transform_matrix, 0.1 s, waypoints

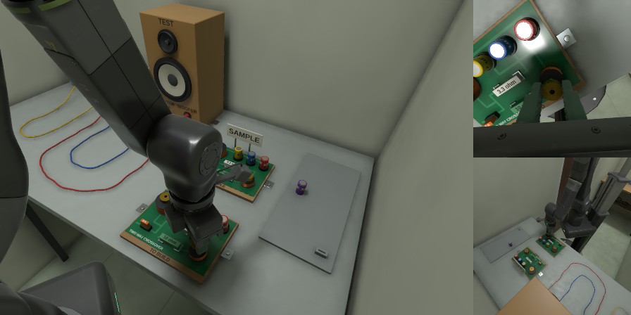R 330 84 863, 0 0 -100, 6 -100 0, 25. Base. Camera 243 -175 1310, 40 64 -66, 87 -50 5
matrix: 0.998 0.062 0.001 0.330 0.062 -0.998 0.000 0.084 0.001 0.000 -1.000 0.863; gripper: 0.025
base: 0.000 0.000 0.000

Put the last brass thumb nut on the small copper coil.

matrix: 0.998 0.061 0.003 0.330 0.061 -0.998 0.000 0.083 0.003 0.000 -1.000 0.860; gripper: 0.000
